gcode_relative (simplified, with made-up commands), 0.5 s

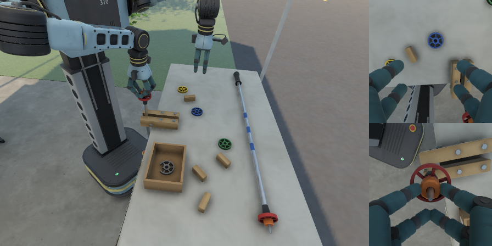R 339 5 929, 0 0 -100, 90 43 0, 19, tips 19 -18 130, 19 18 131, -19 4 125, -19 -6 126. L 444 250 1009, 0 0 -100, 52 -85 0, 67, tips 19 41 131, 19 -42 131, -19 -41 131, -19 41 131. Base. Camera 881 -393 1399, -45 57 -69, 75 66 6

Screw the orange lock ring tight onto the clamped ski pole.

T1 G91 G1 X-17.2 Y5.8 Z-0.2 A0.1 B-0.3 C-62.7 S4.2
T1 M100 (thumb) 0.0 2.2 0.1
T1 M100 (index) 0.0 -2.8 -1.0
T1 M100 (middle) 0.0 -1.5 0.3
T1 M100 (ring) 0.0 1.9 0.2
T2 G91 G1 X0.0 Y0.0 Z0.0 A0.0 B0.0 C0.0 S66.8
